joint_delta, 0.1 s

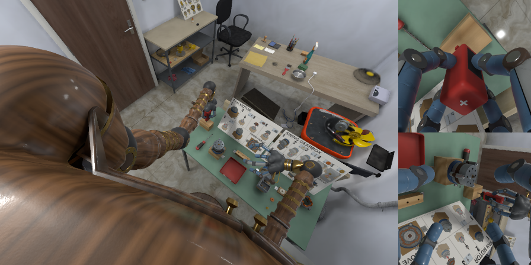R joints 15 -4 -6 104 53 -105 -44, 501 -87 296, -2 79 -62, 70 45 56, 116, tips 0 -68 179, 67 0 179, 0 67 179, -67 0 179. L joints 11 26 -4 64 2 -90 -108, 725 335 178, 0 0 -100, 18 98 0, 35, tips 0 27 179, 29 -1 179, 0 -28 179, -26 0 178. Torso joints 731. Base. Camera 94 35 1138, 41 25 -88, 51 -86 0

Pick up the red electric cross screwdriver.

R500500500500500500500501t500500500i500500500m500500500r500500500 L500499500503501499499485t500477487i467502481m501533480r531500480
